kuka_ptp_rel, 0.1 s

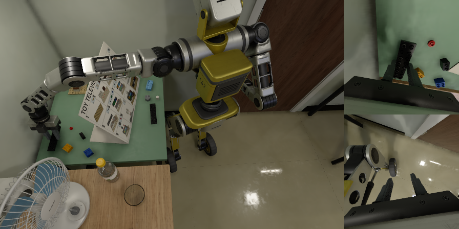R joints -50 0 12 118 10 -69 -21, 90 -280 598, 0 0 -100, 18 -98 0, 48. L joints -12 102 -59 56 -44 51 -75, 95 752 799, -26 9 -96, -34 -94 0, 31. Torso joints 382. Base. Camera -467 417 1677, 45 -23 -86, -40 -92 4

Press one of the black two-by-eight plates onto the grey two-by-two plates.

L: PTP_REL {A1 -0.75, A2 1.80, A3 1.98, A4 1.18, A5 0.27, A6 2.89, A7 5.21}
L: GRIP(0.0)
